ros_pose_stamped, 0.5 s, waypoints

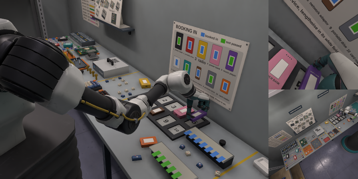R 641 -370 56, -3 -18 -98, 88 -47 6, 84, tips 15 -3 125, 23 96 127, 6 95 125, -10 43 56, -22 42 51. Base. Camera -209 -528 634, 76 43 -49, 50 -86 1
pose: {position: {x: 0.6415, y: -0.3702, z: 0.0565}, orientation: {x: 0.856, y: 0.509, z: -0.057, w: 0.069}}
gripper: {position: 0.0838}
thumb: {thumb_x: 0.0148, thumb_y: -0.0033, thumb_z: 0.1255}
index: {index_x: 0.0228, index_y: 0.0959, index_z: 0.1272}
middle: {middle_x: 0.0060, middle_y: 0.0952, middle_z: 0.1254}
ring: {ring_x: -0.0099, ring_y: 0.0434, ring_z: 0.0556}
little: {little_x: -0.0218, little_y: 0.0417, little_z: 0.0511}
base: {forward: 0.0000, left: 0.0000, turn_left: 0.000}

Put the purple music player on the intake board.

pose: {position: {x: 0.6412, y: -0.3698, z: 0.0328}, orientation: {x: 0.856, y: 0.509, z: -0.056, w: 0.070}}
gripper: {position: 0.0692}
thumb: {thumb_x: 0.0159, thumb_y: 0.0398, thumb_z: 0.1245}
index: {index_x: 0.0220, index_y: 0.0781, index_z: 0.1291}
middle: {middle_x: 0.0055, middle_y: 0.0698, middle_z: 0.1218}
ring: {ring_x: -0.0101, ring_y: 0.0429, ring_z: 0.0558}
little: {little_x: -0.0214, little_y: 0.0417, little_z: 0.0512}
base: {forward: 0.0000, left: -0.0002, turn_left: 0.000}
